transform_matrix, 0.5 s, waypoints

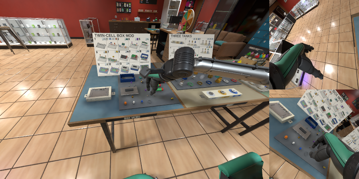R 445 -190 97, 3 0 -100, 100 5 3, 8, tips 15 29 124, 16 60 125, 6 43 75, -10 40 66, -21 39 59. L 477 359 297, 0 0 -100, -85 -53 0, 96, tips 15 12 123, 21 -106 124, 4 -106 125, -13 -107 122, -28 -104 102. Base. Head -15 33. Camera 147 -23 389, 72 -21 -66, -25 -97 4
right matrix: -0.052 0.998 0.032 0.445 0.999 0.052 0.002 -0.190 0.001 0.032 -0.999 0.097; gripper: 0.008; thumb: 0.015 0.029 0.124; index: 0.016 0.060 0.125; middle: 0.006 0.043 0.075; ring: -0.010 0.040 0.066; little: -0.021 0.039 0.059
left matrix: 0.531 -0.847 0.002 0.477 -0.847 -0.531 0.000 0.359 0.001 -0.002 -1.000 0.297; gripper: 0.096; thumb: 0.015 0.012 0.123; index: 0.021 -0.106 0.124; middle: 0.004 -0.106 0.125; ring: -0.013 -0.107 0.122; little: -0.028 -0.104 0.102
base: 0.000 0.000 0.000
head: -0.259 0.581

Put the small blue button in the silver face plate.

right matrix: -0.065 0.997 0.037 0.446 0.998 0.065 0.009 -0.161 0.006 0.038 -0.999 0.051; gripper: 0.000; thumb: 0.016 0.045 0.119; index: 0.018 0.047 0.120; middle: 0.006 0.043 0.070; ring: -0.010 0.040 0.062; little: -0.020 0.040 0.056
left matrix: 0.531 -0.848 0.002 0.477 -0.848 -0.531 0.000 0.359 0.001 -0.001 -1.000 0.298
